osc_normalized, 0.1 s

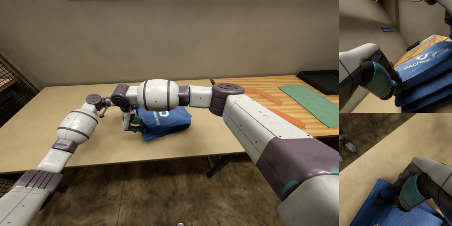R 589 124 97, 17 -59 -79, -23 76 -61, 3, tips 22 40 154, 29 65 154, 7 63 155. L 769 174 106, 18 -62 -77, -21 74 -64, 0, tips 22 -42 153, 30 -61 155, 4 -59 154. Base. Head -5 48. Camera 177 -7 673, 67 -6 -74, -9 -100 0

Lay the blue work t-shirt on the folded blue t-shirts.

[-0.003, 0.004, -0.003, 0.000, 0.000, 0.000, 1.00, 0.000, 0.000, 0.000, 0.000, 0.000, 0.000, 0.000, 0.000, 0.000, -0.003, 0.005, -0.003, -0.008, -0.006, 0.000, 1.00, 0.000, 0.000, 0.000, 0.000, 0.000, 0.000, 0.000, 0.000, 0.000, 0.000, 0.000, 0.000, 0.000, 0.000]
